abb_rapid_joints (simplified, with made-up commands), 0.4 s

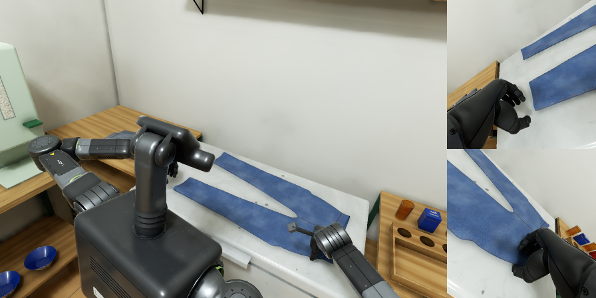R joints 103 75 -97 127 -119 57 -132, 466 -268 872, 6 2 -100, 97 23 6, 33, tips 15 22 124, 21 71 126, 4 71 125, -12 71 122, -28 73 109. L joints 18 92 -1 143 63 -75 70, 384 318 918, 6 -6 -100, -97 -22 -5, 33, tips 14 -23 124, 21 -70 125, 4 -70 125, -12 -71 122, -28 -73 109. Torso joints 197. Base. Camera -181 -325 1577, 70 49 -52, 60 -80 7
T_ROB_R: MoveAbsJ [103.1,75.0,-97.4,126.9,-119.1,56.9,-132.4], v10, fine, tool0;
T_ROB_R: g_MoveTo 33.2;
T_ROB_R: Set_thumb [15.0,22.4,124.5];
T_ROB_R: Set_index [21.0,70.7,125.6];
T_ROB_R: Set_middle [4.1,70.5,124.9];
T_ROB_R: Set_ring [-12.4,71.2,121.7];
T_ROB_R: Set_little [-27.7,73.3,109.5];
T_ROB_L: MoveAbsJ [17.6,91.8,-0.9,142.6,62.6,-74.6,70.5], v10, fine, tool0;
T_ROB_L: g_MoveTo 32.5;
T_ROB_L: Set_thumb [14.5,-22.8,124.3];
T_ROB_L: Set_index [21.0,-70.2,125.1];
T_ROB_L: Set_middle [4.1,-70.4,124.9];
T_ROB_L: Set_ring [-12.4,-71.5,121.7];
T_ROB_L: Set_little [-27.6,-73.3,109.5];
Set_torso [197.4];
Set_base [0.0,0.0,0.0];

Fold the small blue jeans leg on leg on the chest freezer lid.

T_ROB_R: MoveAbsJ [103.4,75.2,-97.1,127.1,-118.8,57.3,-132.5], v10, fine, tool0;
T_ROB_R: g_MoveTo 33.4;
T_ROB_R: Set_thumb [14.5,23.1,125.0];
T_ROB_R: Set_index [21.0,70.9,125.7];
T_ROB_R: Set_middle [4.1,70.7,125.0];
T_ROB_R: Set_ring [-12.5,71.2,121.8];
T_ROB_R: Set_little [-27.6,73.1,109.5];
T_ROB_L: MoveAbsJ [57.7,82.7,-37.4,142.8,62.1,-81.3,67.0], v500, fine, tool0;
T_ROB_L: Set_thumb [14.6,-22.4,124.3];
T_ROB_L: Set_index [21.0,-70.4,125.1];
T_ROB_L: Set_middle [4.1,-70.6,125.0];
T_ROB_L: Set_ring [-12.5,-71.4,121.7];
T_ROB_L: Set_little [-27.6,-73.1,109.4];
Set_torso [195.5];
